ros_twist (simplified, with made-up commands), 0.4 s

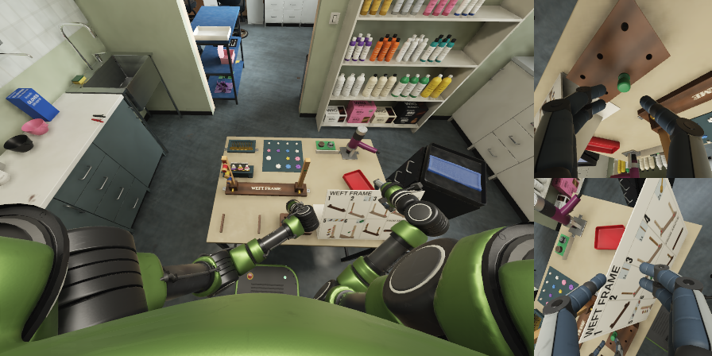R 418 -439 321, 42 -27 -86, -83 -49 -25, 45, tips 0 -32 145, 12 31 147, -12 30 147. L 406 -137 108, 18 -21 -96, 76 65 0, 47, tips 0 33 145, 12 -31 146, -12 -31 146. Base. Camera 100 1 955, 51 2 -86, 4 -100 0

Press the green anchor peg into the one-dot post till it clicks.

right_twist: {linear: {x: 0.000, y: 0.000, z: 0.000}, angular: {x: 0.00, y: 0.00, z: 0.00}}
right_gripper: {position: 0.045}
right_thumb: {thumb_x: 0.000, thumb_y: 0.000, thumb_z: 0.000}
right_index: {index_x: 0.000, index_y: 0.000, index_z: 0.000}
right_middle: {middle_x: 0.000, middle_y: 0.000, middle_z: 0.000}
left_twist: {linear: {x: 0.000, y: 0.002, z: -0.061}, angular: {x: 0.00, y: 0.00, z: 0.00}}
left_gripper: {position: 0.023}
left_thumb: {thumb_x: 0.000, thumb_y: -0.032, thumb_z: 0.000}
left_index: {index_x: 0.000, index_y: 0.031, index_z: 0.000}
left_middle: {middle_x: 0.000, middle_y: 0.028, middle_z: 0.000}
cmd_vel: {linear: {x: 0.000, y: 0.000}, angular: {z: 0.000}}
